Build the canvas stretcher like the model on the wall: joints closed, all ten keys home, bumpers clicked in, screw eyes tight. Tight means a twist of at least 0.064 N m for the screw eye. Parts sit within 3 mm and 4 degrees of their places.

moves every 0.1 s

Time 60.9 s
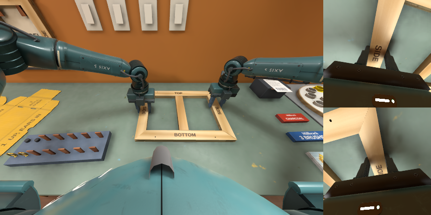C547 R568602350499600500600501499042e611524292 L477601341499600500600501500042e417517309 E500547

hold
R499503499499501500518 L501504500500499500518
hold
hold
R500500500
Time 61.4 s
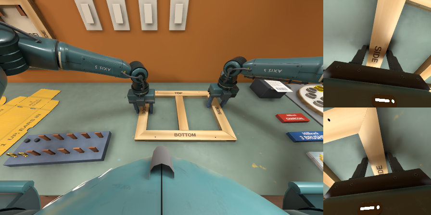C547 R568603349499600499600501499060e611524292 L477602341499600500600501501060e417517309 E500547

hold
L500500500
R500495500 L500494500
R500484500 L500484500
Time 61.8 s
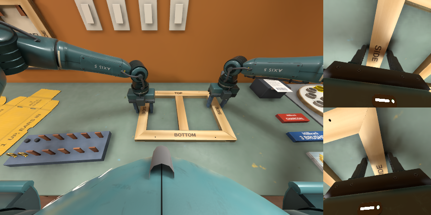C547 R568602349499600499600501498060e611524292 L477600341499600500600501501060e417517309 E500547

R496476503501495499500 L504476496500504500500
R489475509501488498500 L511475488499512500500
R480481516500478496460 L520481479500521500460
R471491522501470495460 L529492469500530500460
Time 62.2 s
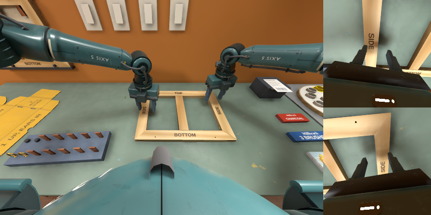C547 R562592354503600500598497521054e607520295 L483591335499600500598501480051e418512308 E500547

R466499526502465494460 L535499464500535499460e521497505
R465501528502464494460 L537501462500537499460e525499506
R464500529503463495460 L537500461500537499463e527499506
R464500529504463496500 L536500460499538500500e529501506
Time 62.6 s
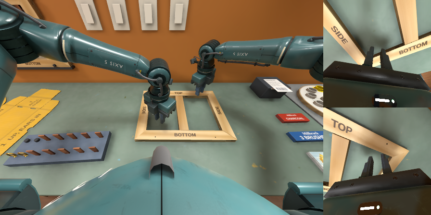C547 R547593366509599507573489567018e592521305 L498591319500600501574501432015e428511310 E500547

R464499529505463496500 L536500461499538500500e532501505
R464500528505463497500 L537500461500537499500
R464499528505464498500 L536500462500536499500
R464500527505465498500 L534501464500535499500
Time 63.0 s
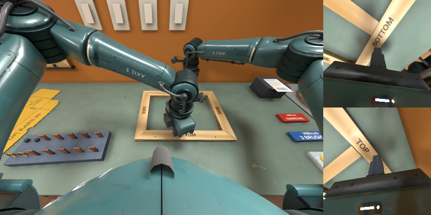C547 R532592378506598518529481594000e579524311 L513591303499600500528501404000e442512312 E500547

R469500524505470499500 L529501470499530499500
R476500518504477500500 L522500477499522499500
R486500511503485500500 L513500485500513500500
R494500504 L506500494500506500500
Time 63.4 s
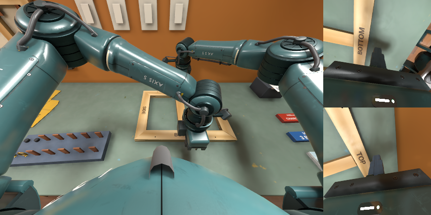C547 R523592384500597524501476597000e571527314 L521592295499600500500500400000e453514312 E500547

hold
R500500500
hold
hold
R500510499498500500500 L500509503501499500500
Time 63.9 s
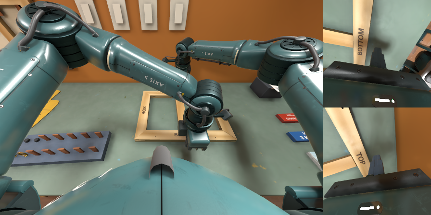C547 R523592384500597524501476597000e571527314 L522592295500600500499500400000e453514312 E500547

R499519498497499500500 L500518506502499501500
R499525497495499500500 L500522508
R500523497496500500500 L500520509501499501500
R499515494497500500500 L500513509501499501500
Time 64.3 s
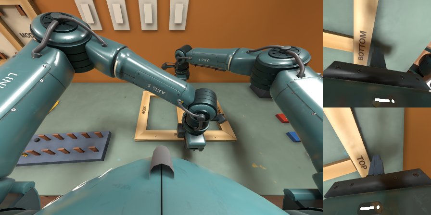C547 R523601383500598519500481598000e569532315 L522599298498600502501502400000e455518312 E500547

R500506492 L500505509
R500500492e505494499 L500501508
R500499493 L499500508
R500499495
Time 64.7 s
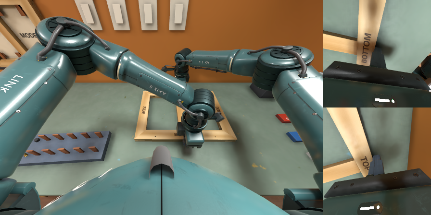C547 R523602380500598518500482598000e570531314 L522601301498600502501502400000e455519313 E500547

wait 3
L500500504
hold
hold
R499500503 L500500499
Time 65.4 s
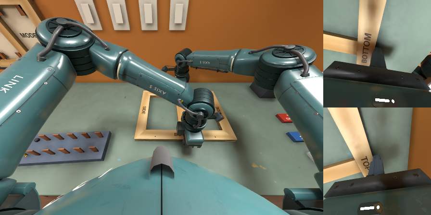C547 R523602380500598518500482598000e571531314 L522601301498600501501501400000e455519313 E500547

R499498507 L500498494
R500487507 L499487492
R503477501 L497477498
R515477490499500500500 L486476510
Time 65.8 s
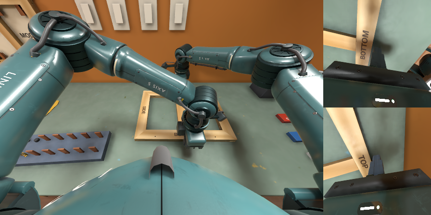C547 R523598382500598517500483598000e569529314 L521596299498600502501502400000e454516312 E500547

R530484478497500500500 L472483522500501500500
R544493468496501500500 L459492533
R550498461495501500500 L451498539
R553501458495500500500 L448501541499500499500e446502495
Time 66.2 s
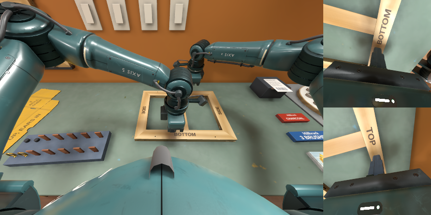C547 R539593370500599513501487599000e589524308 L506591311498600502500502400000e436515312 E500547

R554502458495500500500 L447501542
R555502458495500500500 L447501542500501500500
R554502458494500500500e545499462 L447501541500501500500
R553502458494500500500e540499460 L449501540
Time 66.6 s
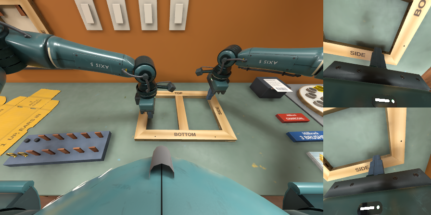C547 R562594353500600507500493600000e610523293 L483592328500600500499500400000e415517308 E500547

R550501460495501500500 L452501539
R540501468496501500500 L461501531
R528502478496500499500 L472500521500501500500
R515501489 L486500511
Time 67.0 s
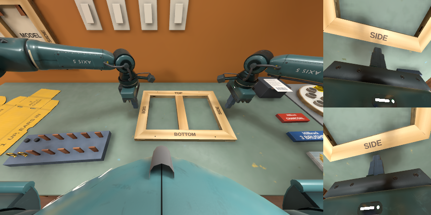C547 R578594339500600501501499600000e622525279 L467592341500600500499500400000e405520304 E500547

hold
R501500499500500500500
hold
L500500500
